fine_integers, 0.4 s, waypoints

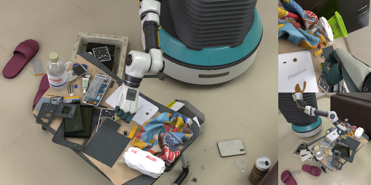R 567 -439 292, -3 -33 -94, 99 -11 1, 0, tips 17 39 106, 19 53 107, 7 45 65, -10 42 58, -22 41 52. Camera 1507 -549 1716, -59 10 -80, 14 99 3
56657,-43921,29190,21571,19230,-3564,0,1685,3920,10576,1905,5275,10718,679,4478,6450,-1025,4229,5775,-2183,4076,5237

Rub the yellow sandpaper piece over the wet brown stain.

52781,-40985,26937,22351,18616,-3658,0,1785,4520,10276,2020,4773,10407,679,4478,6351,-1025,4329,5575,-2097,4159,5138
